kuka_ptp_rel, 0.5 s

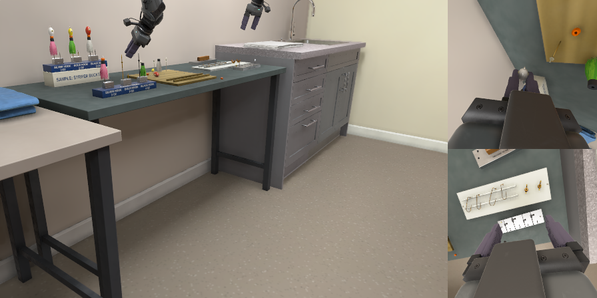R joints 35 92 -99 119 -6 -27 93, 256 -451 1043, 34 0 -94, 0 -100 0, 94. L joints 18 38 -76 87 20 -57 -55, 437 245 926, 57 22 -79, -78 46 -42, 18. Torso joints 720. Base. Camera -908 1319 1099, 56 -75 -35, -80 -60 3

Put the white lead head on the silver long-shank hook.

L: PTP_REL {A1 -7.70, A2 8.65, A3 -0.11, A4 7.61, A5 15.25, A6 7.81, A7 9.94}
L: GRIP(0.0)
